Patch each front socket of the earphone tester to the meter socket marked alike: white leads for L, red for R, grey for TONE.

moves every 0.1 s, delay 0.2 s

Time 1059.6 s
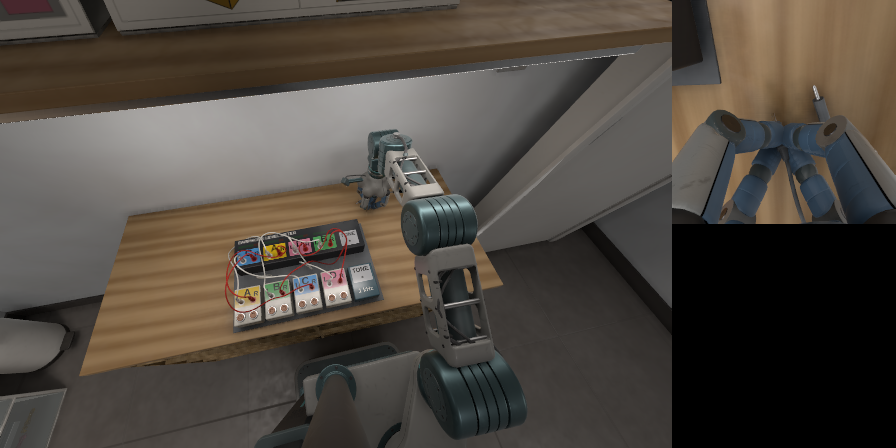C559 R531662367500600500558500581005t500489655i508500657m500513658r486500659e543580298 E578560

R500498500
R500494500
R500488500
R500484500
R500483500
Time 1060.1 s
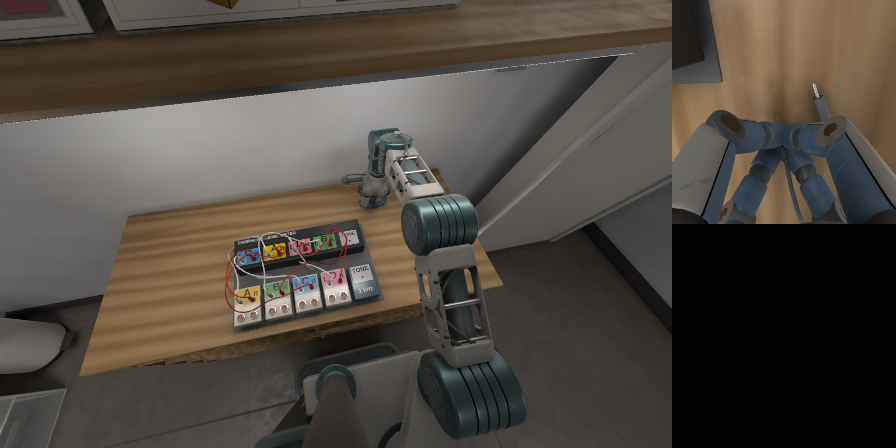C559 R531660367500600499558501581004t500489655i508500657m500512658r485500659e543580298 E578560

R500483500
R500483500
R500487500
hold
hold
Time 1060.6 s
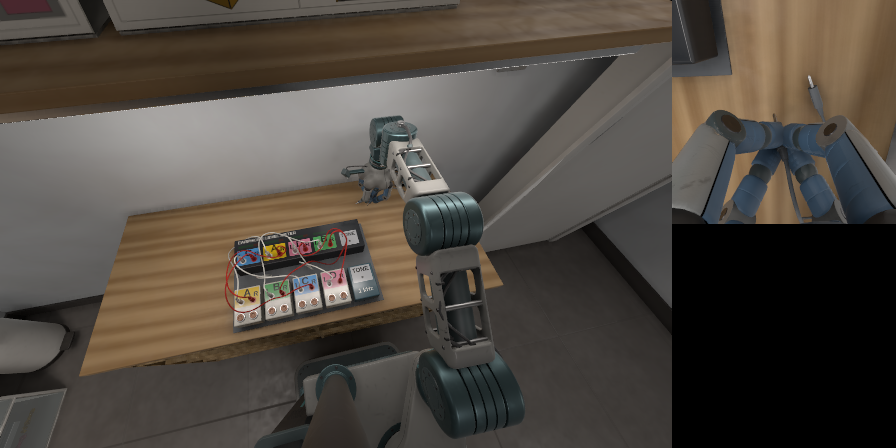C559 R531651367500600500558500581004t500489655i508500657m500512658r485500659e543577297 E578560

hold
hold
R499490497501500499500
R497479493503499497500
R494467489505498494500
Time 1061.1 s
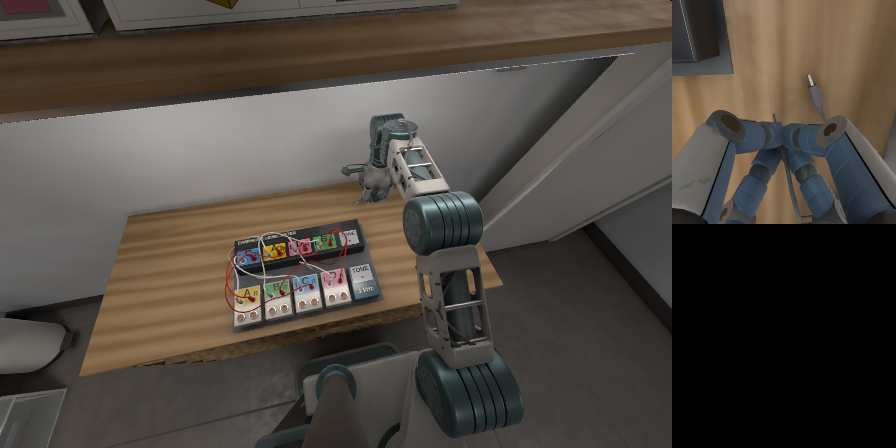C559 R531651367500600500558500581004t500489655i508500657m500512658r485500659e543577297 E578560

R490461484507497492500
R485463476509497489500
R482469467510497487500
R478481459510497486500
R476492455511497485500
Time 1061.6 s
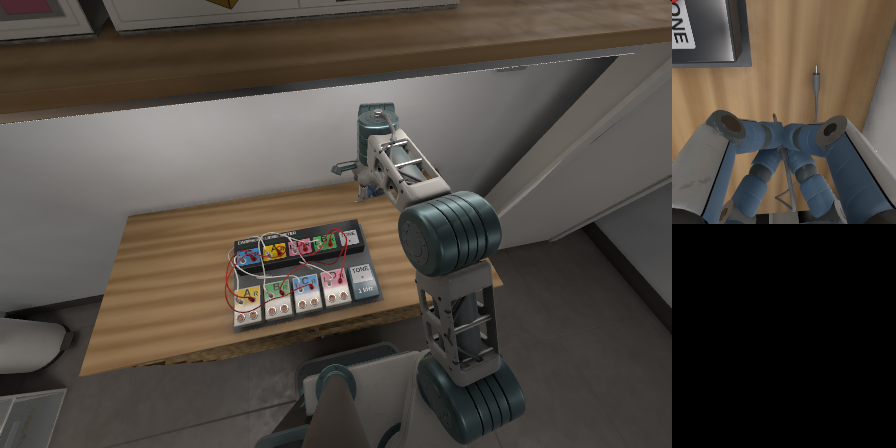C559 R527634359512598512554483583004t500489655i508500656m500512658r485500659e536563285 E578560

R476498453510497485500
R475500454509497486500
R475506455508497488500
R477512459507498490500
R485521471504499494500
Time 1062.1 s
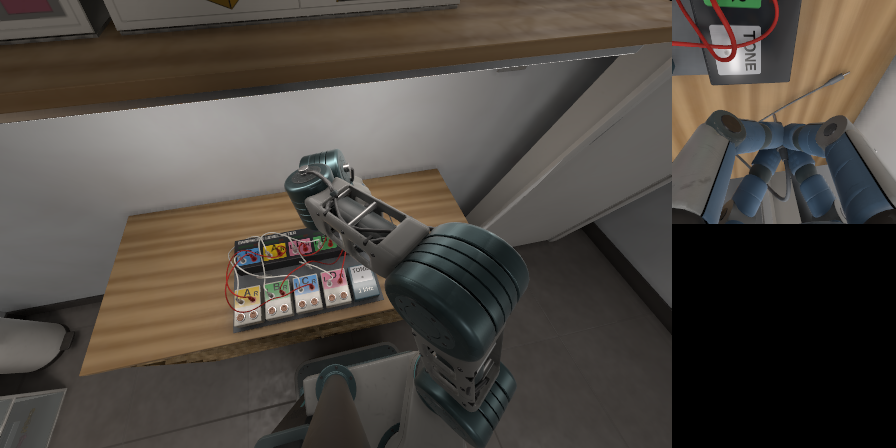C559 R515630337534589531541456580004t500489655i508500656m500512658r485500659e528551265 E578560

R492528486
R498527495
R499520498
R500510499
hold
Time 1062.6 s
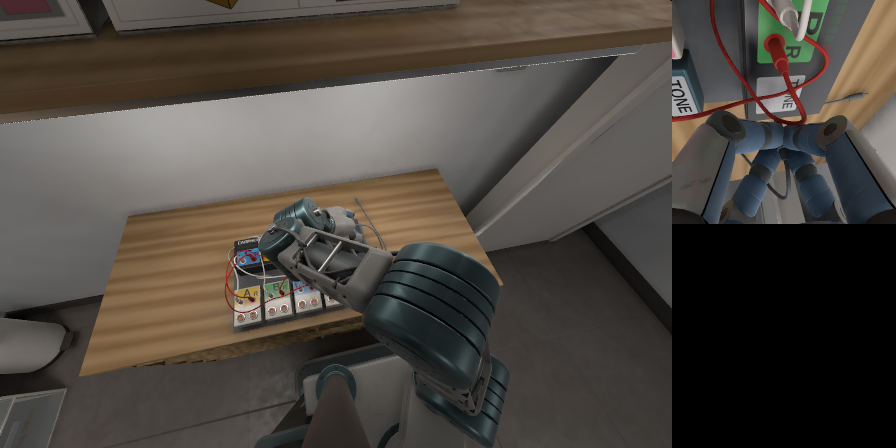C559 R509641327540584536537449578004t500489655i508500656m500512658r485500659e521552260 E578560

R500500500
hold
hold
hold
R500502500500500499500
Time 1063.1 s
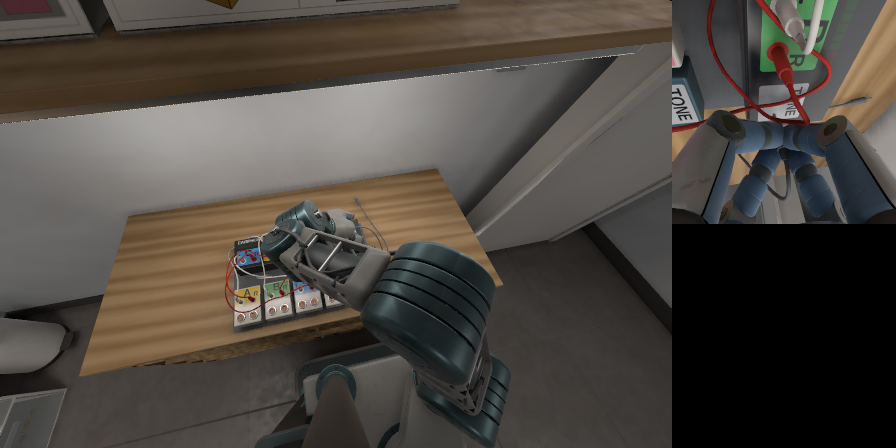C559 R509643327540585536537449578004t500489655i508500656m500512658r485500659e521552260 E578560

R500504500500500498500
R500505500
R501504500
R501504500
R500503500
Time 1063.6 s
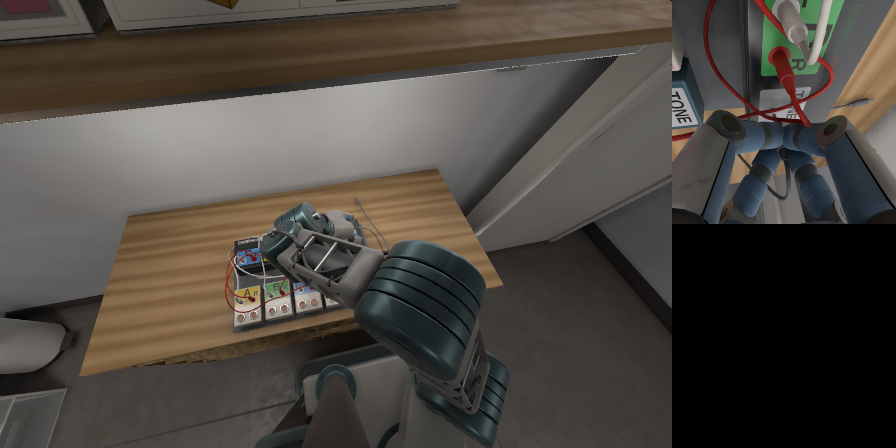C559 R509645327541584536536449578004t500489655i508500656m500512658r485500659e520553261 E578560

R500503500
R500503499
R500503499
R500502500
R500503500
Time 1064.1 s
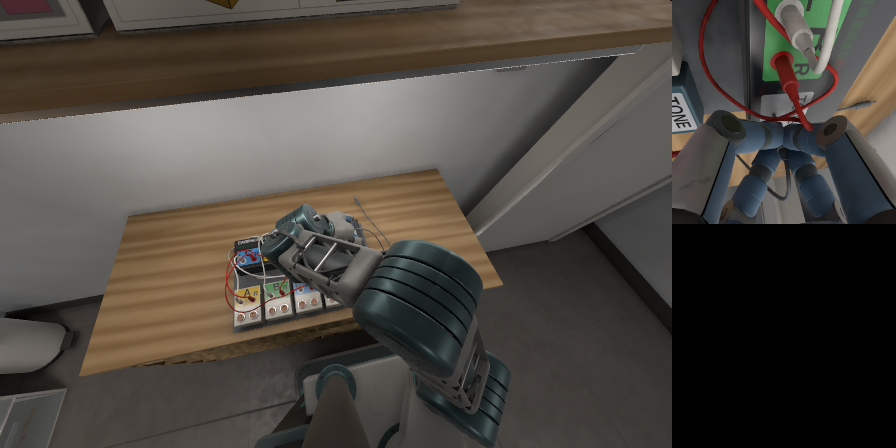C559 R509646327541584536536449578004t500489655i508500656m500512658r485500659e519554261 E578560

R501503500
R501503500
hold
R500502501
hold
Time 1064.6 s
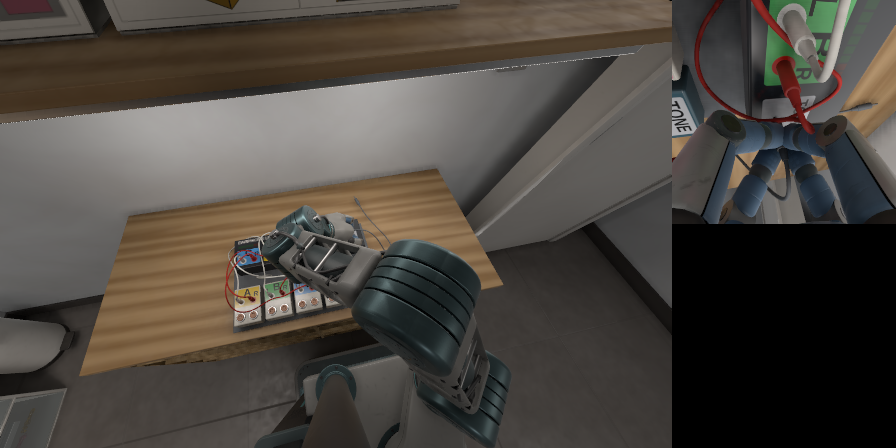C559 R509647327541584536536449578004t500489655i508500656m500512658r485500659e519554262 E578560

hold
R501501500
R501502500
R501503500500499500500
R501505500
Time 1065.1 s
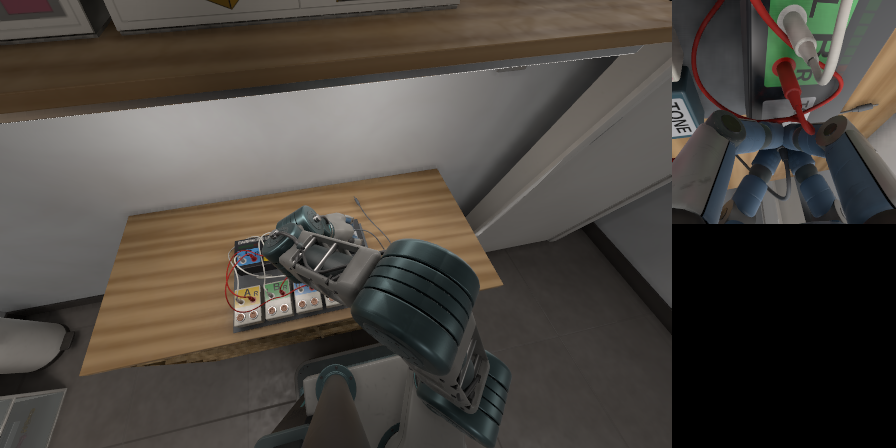C559 R509648327541584536536449578004t500489655i508500656m500512658r485500659e519554262 E578560

R501506501
R501507501
R501507501
R501507500
R501508500
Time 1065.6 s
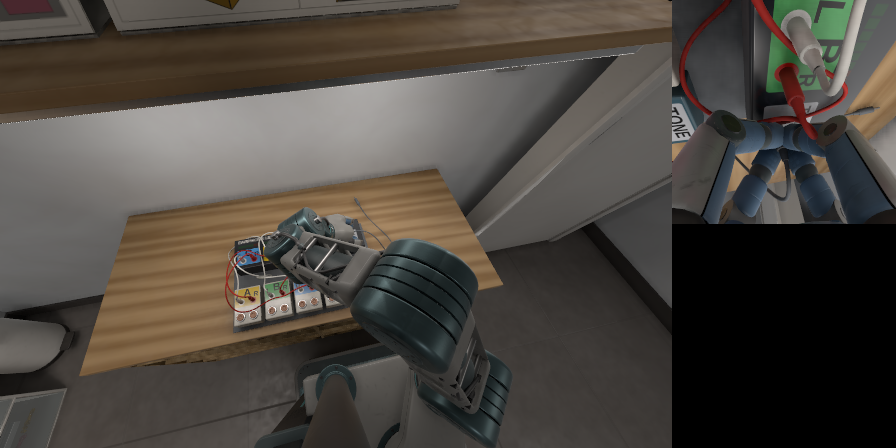C559 R509649327540584536536449578004t500489655i508500656m500512658r485500659e519555262 E578560

hold
hold
R501506501
R501503501
R501501501
R501500501
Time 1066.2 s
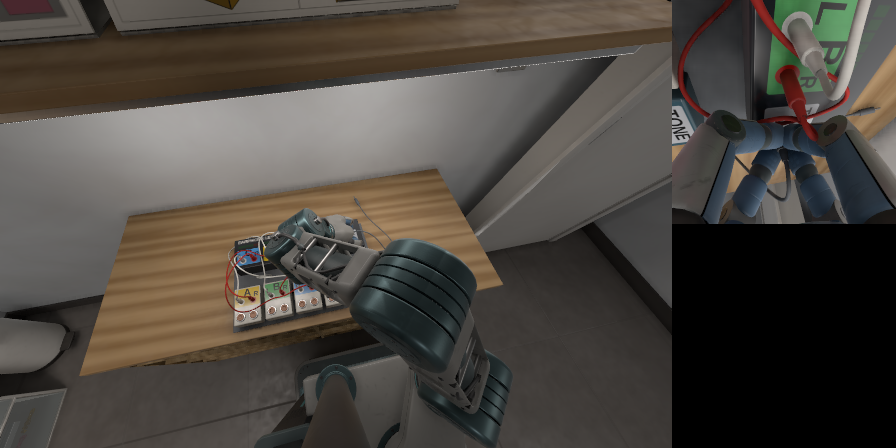C559 R509650327540584536536449578004t500490655i508500656m500513658r485500659e519555262 E578560

hold
R501500500
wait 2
Rt500524484i463500467m500459466r545500463
Rt500512492i479500483m500475481r528500479
Rt500495500i504500497m500500496r503500494
Rt500488503i515500501m500511500r492500498
R500499500t500487503i517500502m500512501r491500499
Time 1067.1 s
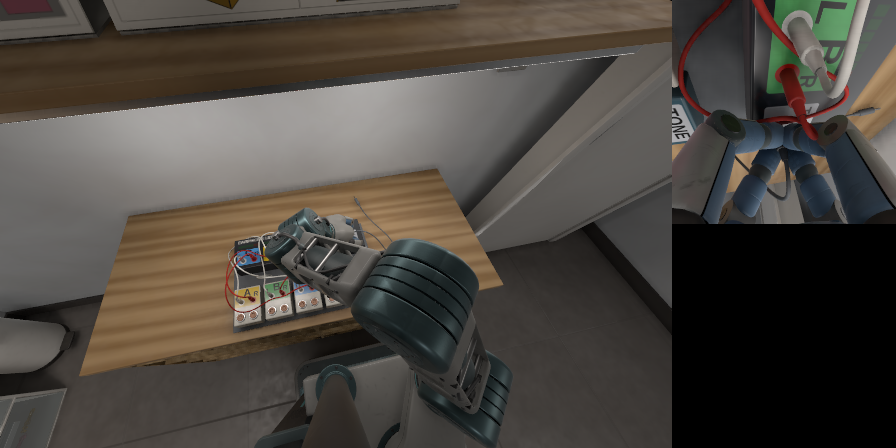C559 R510649327540584536536449578005t500489655i508500656m500513657r485500659e519555262 E578560

R500499500t500488503m500512501r491500500
Rt500490502i506500501m500505500r495500500
Ri501500500m500501500r499500500
Rt500492502i499500500m500498500
Rt500492503
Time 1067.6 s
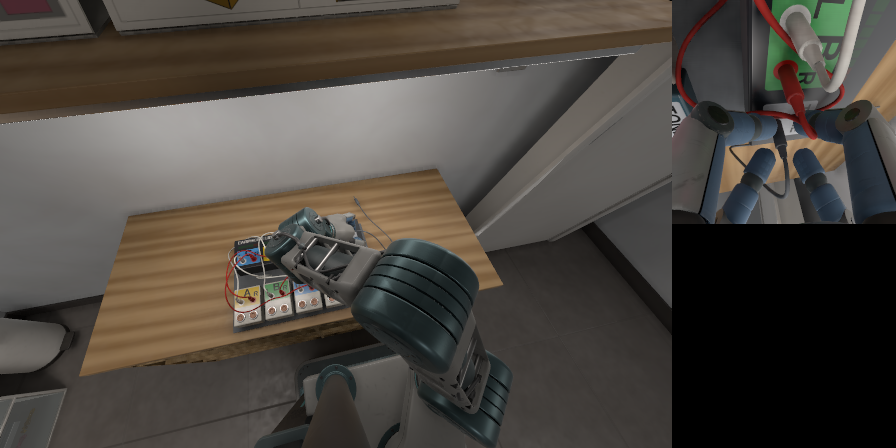C559 R510649327540584536536449578028t500478656i525500657m500525657r475500657e519555262 E578560

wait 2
Rt500492503
Rt500492503
Rt500492504
R499501499
R499497499t500492504
R500488499
R500474499
R499459499t500499500
R506457502496495499500t500505498
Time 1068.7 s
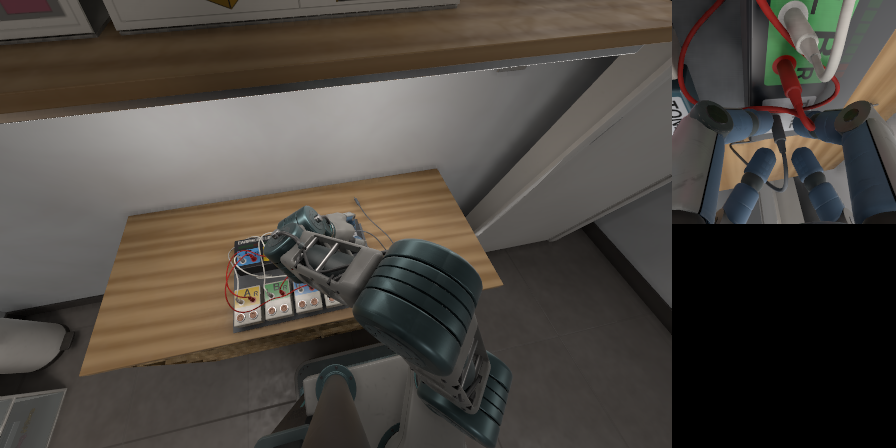C559 R510647327541584536536449578033t500471660i524500657m500523657r476500657e520554261 E578560

R522469506487484495500t500507497
R535483509479475493500
R537493510476469493500
R533498509475467494500
R531501508476466495500
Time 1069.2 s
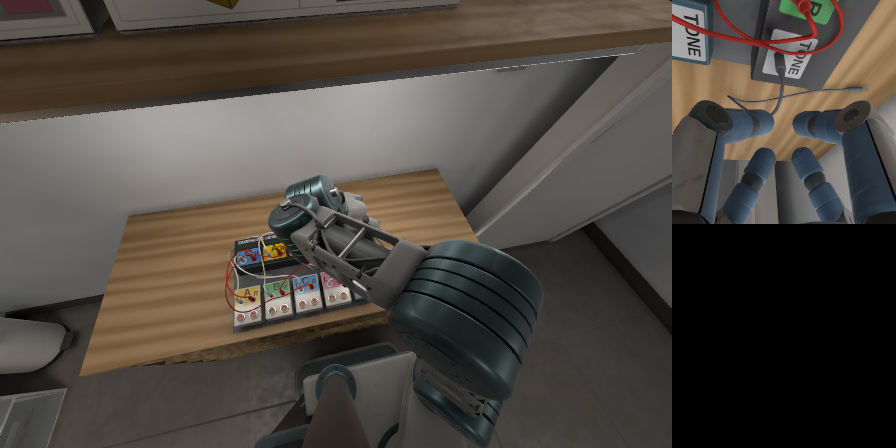C559 R517630329538588530516462591029t500475658i524500657m500523657r476500657e528548259 E578560

R529503508476465497500
R529506507477465498500
R527511507477464500500
R526515508478464501500
R527520508479464503500
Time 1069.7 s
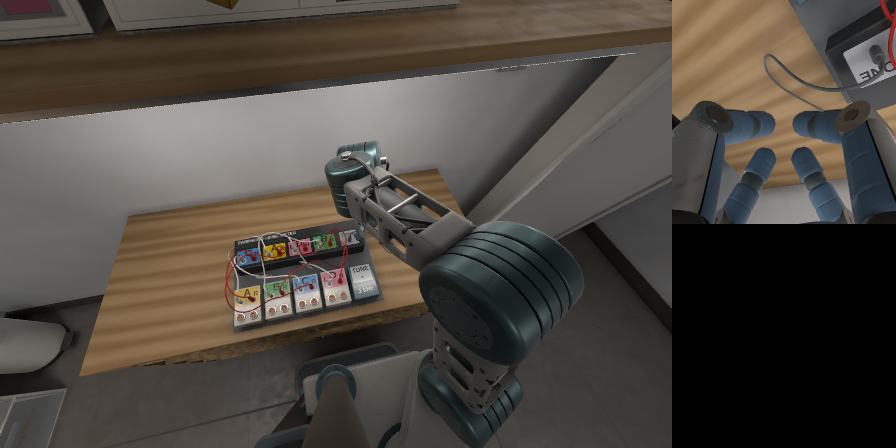C559 R534631332532594511456504590028t500476657i524500657m500523657r476500657e536549265 E578560

R527526507479464505500
R528529506483470505500
R527530506490482503500
R523525505497493501500
R517519504500498500500
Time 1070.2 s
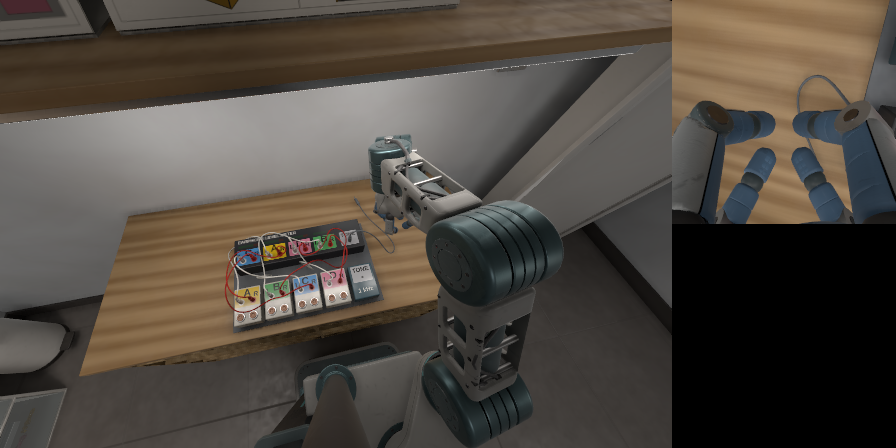C559 R548643336525597492412526540028t500476657i524500657m500523657r476500657e542555276 E578560

R511512503
hold
hold
hold
hold
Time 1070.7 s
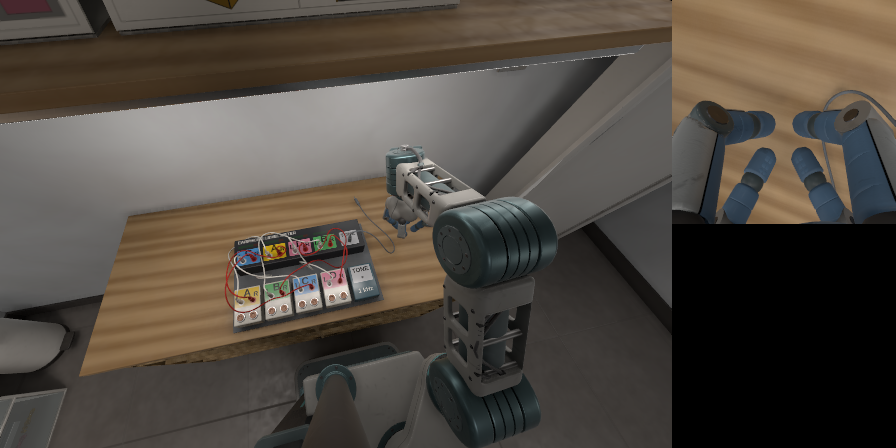C559 R555652338525597491409526533028t500476657i524500657m500523657r476500657e546559280 E578560

Rt500491500i496500500m500510500r504500500
Rm500511501
Rm500519504
Rm500519504
Rm500519503
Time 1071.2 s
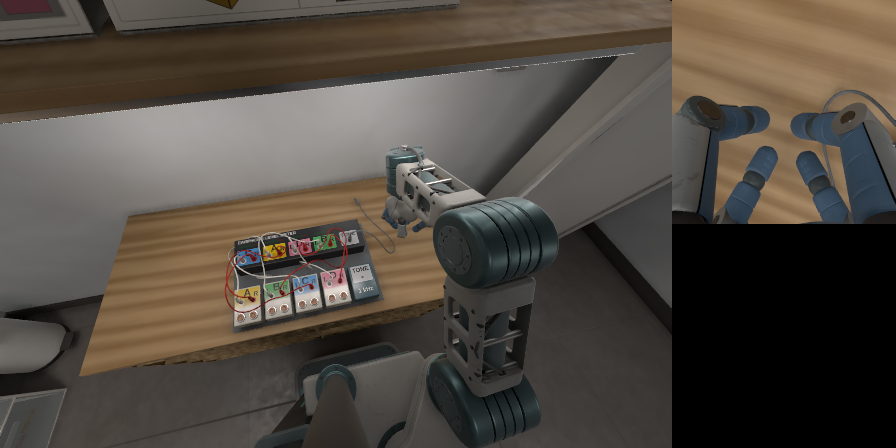C559 R555651338525597491409526534044t500469657i521500657m500531658r479500657e546558280 E578560

Rm500520501
Rm500520500
Rm500520499
Rm500520498
Rm500520497
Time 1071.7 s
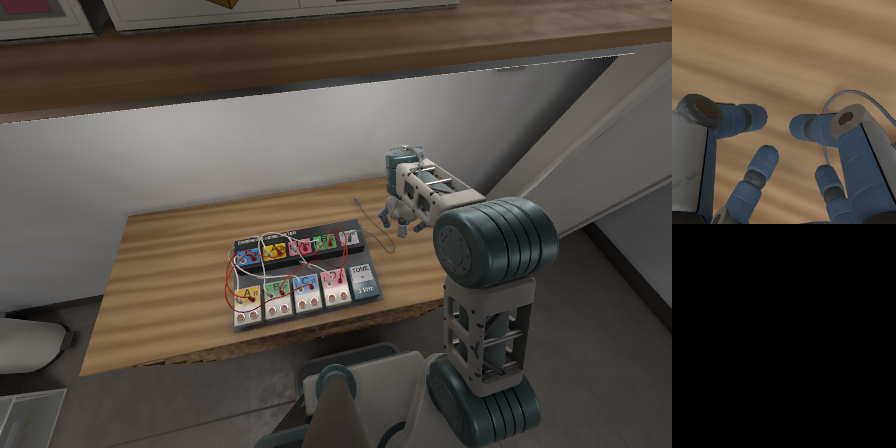C559 R555651338525597491410526534074t500467657i520500657m500560661r480500657e546558280 E578560

Rm500520496
Rm500517496
Rm500513496
R500506499m500511497
R500517499m500508497
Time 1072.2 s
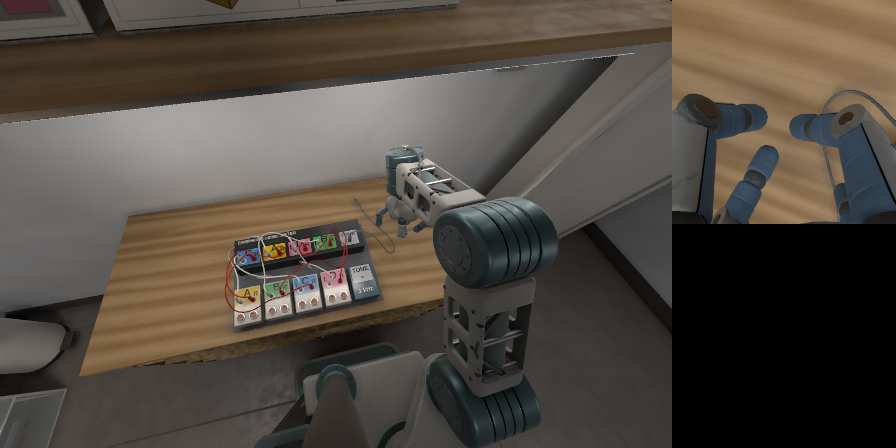C559 R555651338525597491410526534102t500467657i520500657m500588657r480500657e546558280 E578560

R499523499m500507498
R499523500m500507498
R503517498500500501500
R510508493m500506498
R515501490m500505498
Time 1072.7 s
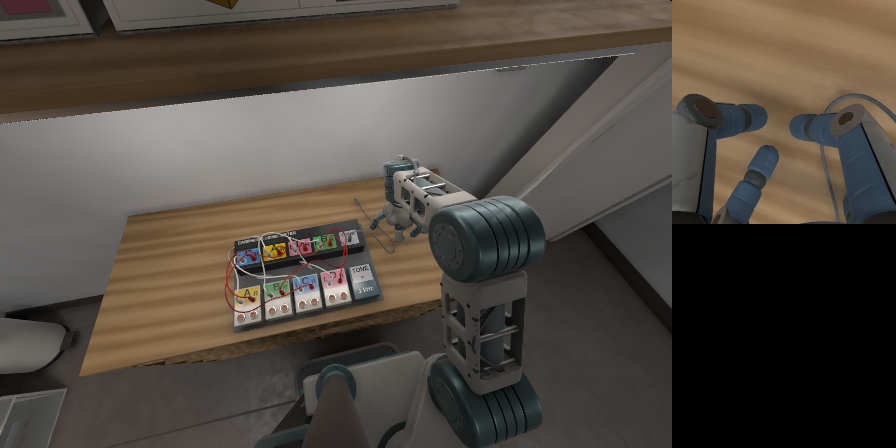C559 R555661337525596491410526533114t500467657i520500657m500600653r480500657e546561282 E578560

R518500488m500506497
R517500488
R517500488m500501499
R517499488
R517500488m500498501
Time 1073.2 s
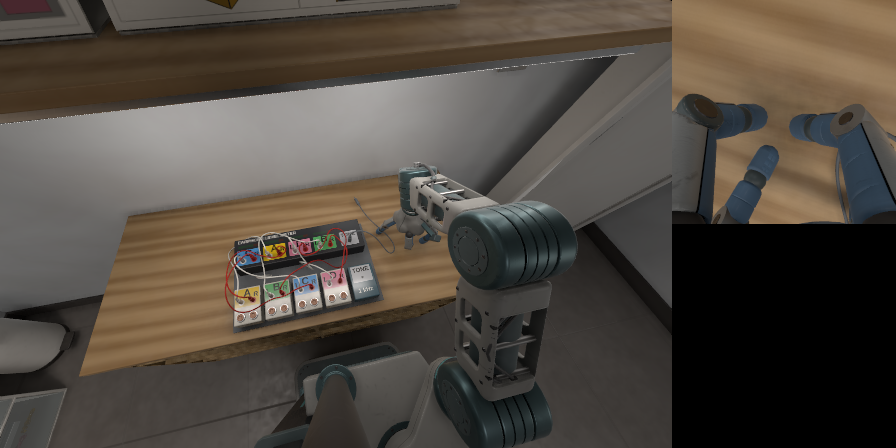C559 R563662332524597491409525534122t500467657i520500657m500609650r480500657e551559279 E578560

R517500488
R518500488
R518499488
R517499488
R516500488
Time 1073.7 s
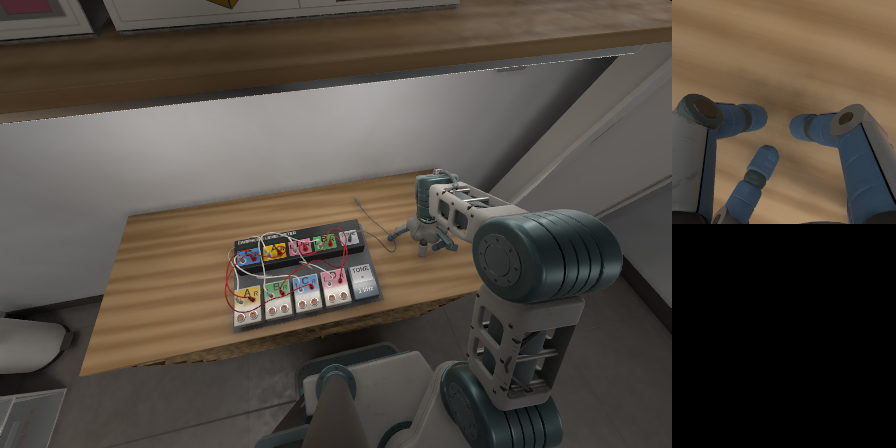C559 R572662326524597491409525534121t500467657i520500657m500607650r480500657e557556275 E578560

R517500488
R517500488
R517500488
R517500488
R518500487
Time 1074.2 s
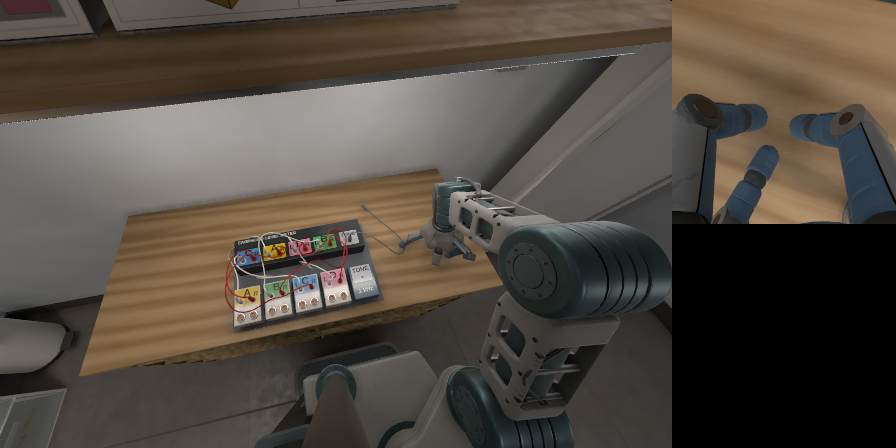C559 R581662320524597491409525534121t500467657i520500657m500607650r480500657e562554270 E578560

R518499488
R517499488
R517500488
R518501488
R518500488
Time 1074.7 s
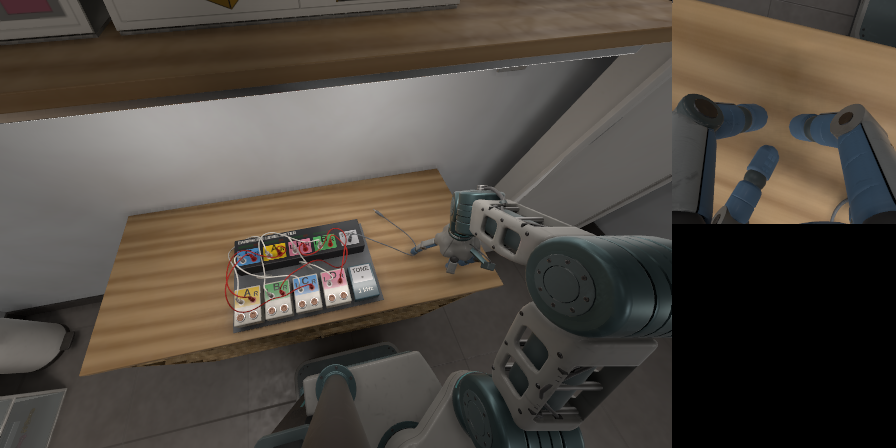C559 R590661313524597491409525534122t500467657i520500657m500608650r480500657e567552265 E578560

R518500488
R517500488
R517500488
R517500488
R515500489
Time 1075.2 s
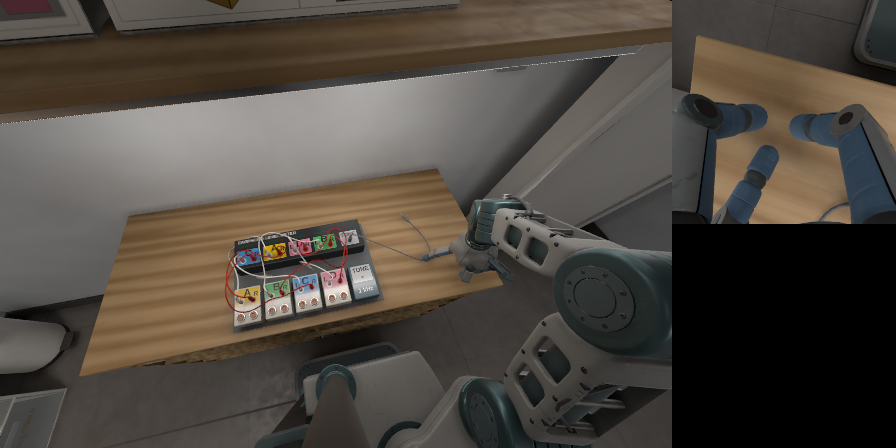C559 R599662307523597491409525534124t500467657i520500657m500610648r480500657e572551261 E578560

R510494493
R504483497
R494478508499493501500
R481481522497482505500
R473489532496471509500
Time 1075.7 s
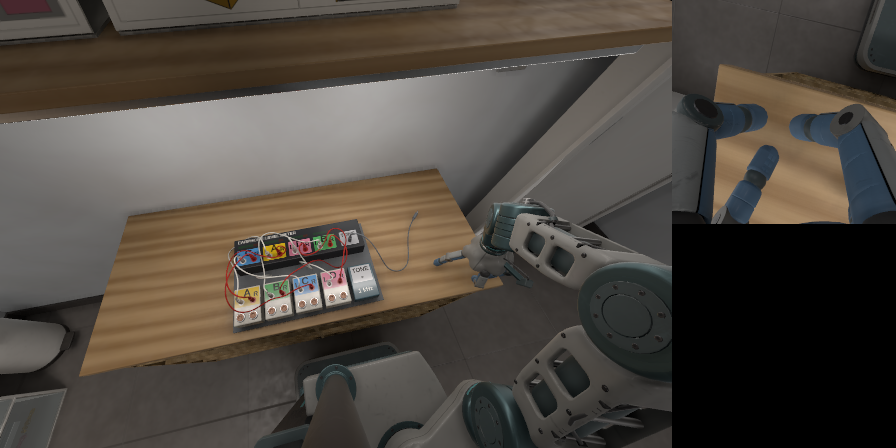C559 R604657303524597491409525533121t500467657i520500657m500607650r480500657e575549256 E578560

R471496534496465511500
R472500532497462511500
R472501532499461511500
R473502531500463510500
R475501529501467509500
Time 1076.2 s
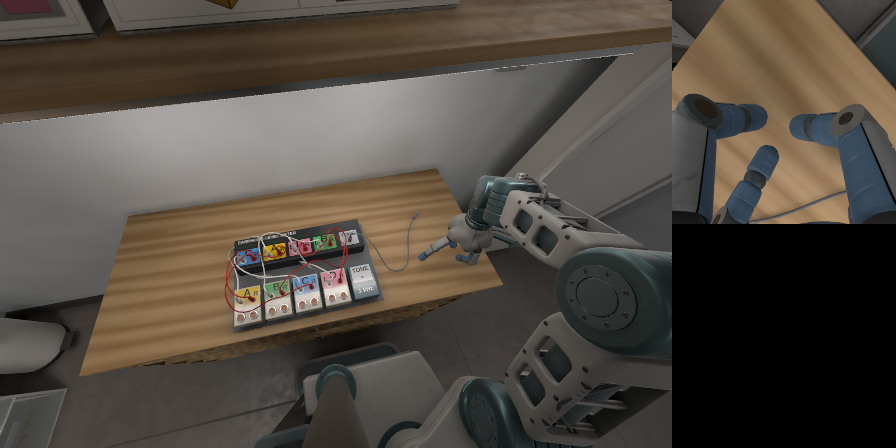C559 R590653320511599495403510476121t500467657i520500657m500607650r480500657e573551261 E578560

R478501526502474507500
R483501520502483504500
R489501512501491502500
R495500505
hold
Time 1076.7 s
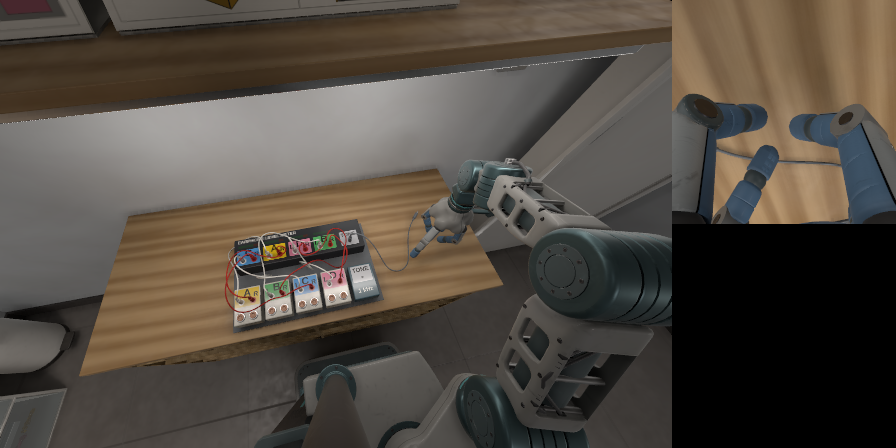C559 R578654333501600499425500434121t500467657i520500657m500607650r480500657e572556269 E578560

hold
R498498508501499500500
R496495518501497500500
R493493528500493500500
R491492535500490500500
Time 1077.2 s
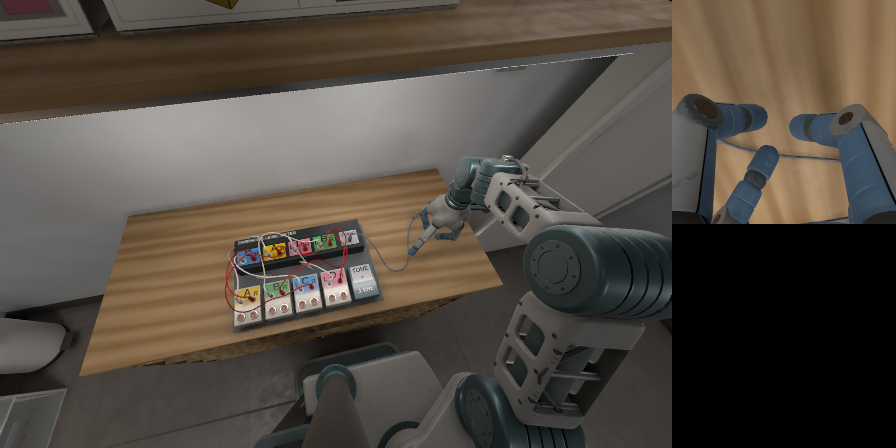C559 R577653336500600500426500432121t500467657i520500657m500607650r480500657e572557270 E578560

R489494540500488500500
R490498540501488500500
R493508531501491500500
R496516518501494500500
R498519508
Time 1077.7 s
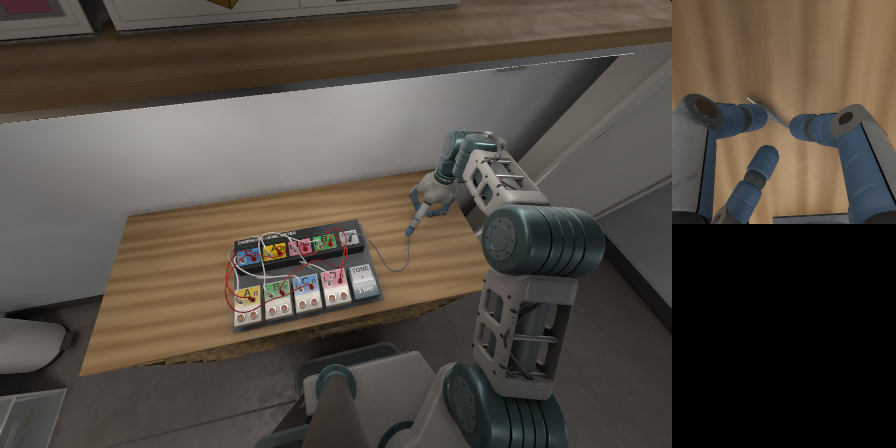C560 R573651354500600500440500420121t500467657i520500657m500607650r480500657e568566283 E578560

R499515502
R500508500
R500503499
hold
hold
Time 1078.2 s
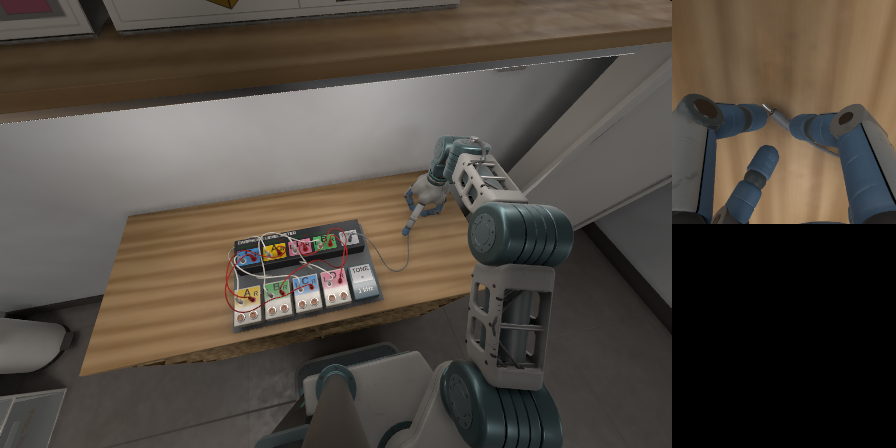C559 R572658358500600500443500418121t500467657i520500657m500607650r480500657e567572289 E578560

hold
R500505498500498500500
R499511497499496500500
R499512498
R499511499500499500500
R500509500
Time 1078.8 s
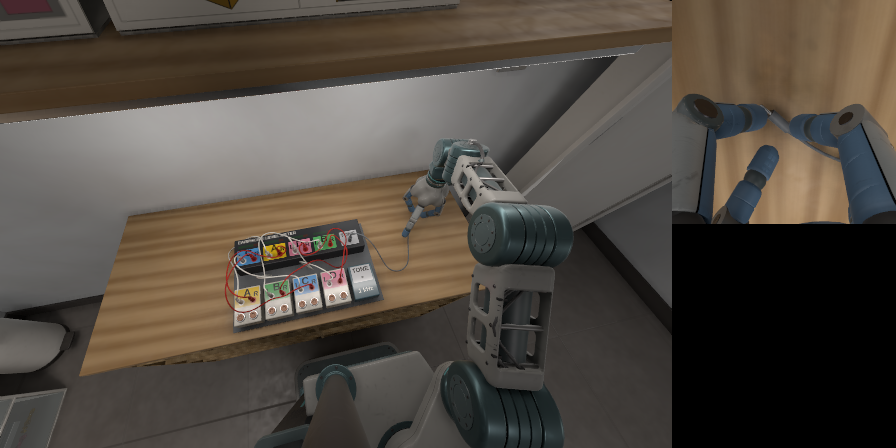C559 R571661357500600500446500416121t500467657i520500657m500607650r480500657e567572289 E578560

R501508500
R501507500
R500505499
R500504500
R500503500
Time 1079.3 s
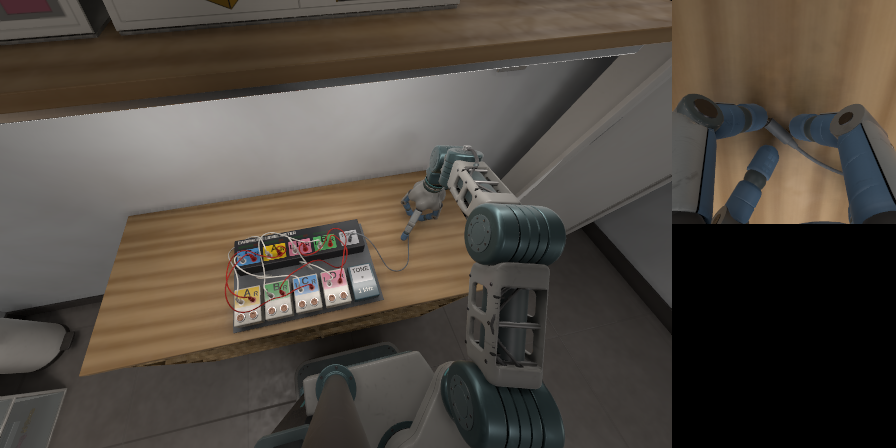C559 R571665357500600500446500416121t500467657i520500657m500607650r480500657e567574290 E578560

hold
hold
Rt500499501
Ri492500500r508500500
hold
Rt500498501i492500500r508500500
